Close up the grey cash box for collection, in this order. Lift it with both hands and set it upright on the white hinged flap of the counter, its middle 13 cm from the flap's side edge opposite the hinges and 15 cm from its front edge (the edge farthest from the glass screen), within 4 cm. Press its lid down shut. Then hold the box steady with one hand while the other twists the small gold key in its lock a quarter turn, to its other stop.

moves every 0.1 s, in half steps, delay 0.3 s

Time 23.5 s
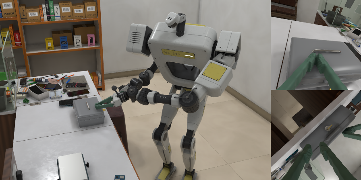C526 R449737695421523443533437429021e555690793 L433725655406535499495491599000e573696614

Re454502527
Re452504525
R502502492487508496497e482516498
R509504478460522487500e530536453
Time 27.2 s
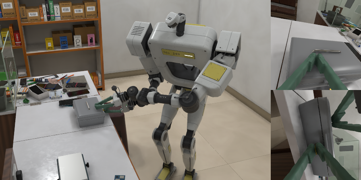C526 R444741673406510468490401497002e538721767 L433725655406535499495491599000e573696615

R500504500580490525500e463508509
R500504500588488528500
R500504500594488528500
R501504498596488528500
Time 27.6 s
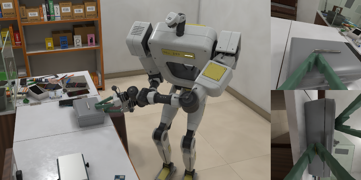C526 R444741673405510469498403476001e536721767 L433725655406535499495491599000e573696615

R501504498594488528500
R501504498592488527500e477504507
R501504498581490523500
R499504497562492517500
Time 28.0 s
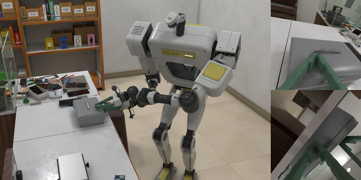C526 R444741673405510469519440422001e532723767 L433725655406535499495491599000e573696615

R501504498539494510500
hold
hold
R498502499500500500500
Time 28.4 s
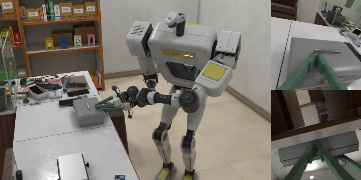C526 R444741673405510469531496405001e528723768 L433725655406535499495491599000e573696614

hold
hold
hold
hold
R498502499502500501514
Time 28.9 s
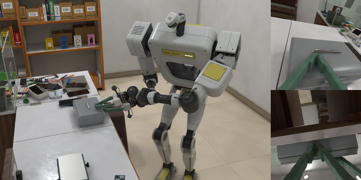C526 R444741673406510468532501405001e528723769 L433725655406535499495491599000e573696614

hold
hold
hold
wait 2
R506502502503500499508 L503510499501500498510
